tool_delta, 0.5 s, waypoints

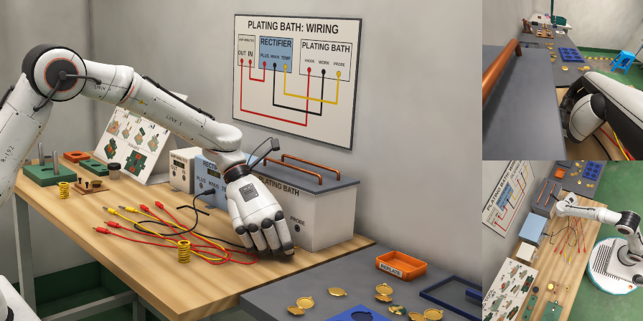R 112 526 1153, 41 91 8, 19 0 -98, 0, tips 24 53 153, 27 79 156, 9 62 96, -14 58 85, -30 57 77. Base. Camera 1323, 1 26 97, 100 -2 0

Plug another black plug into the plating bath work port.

R487504472503494491500t503515494i501485492m500501492r499502493l500502494
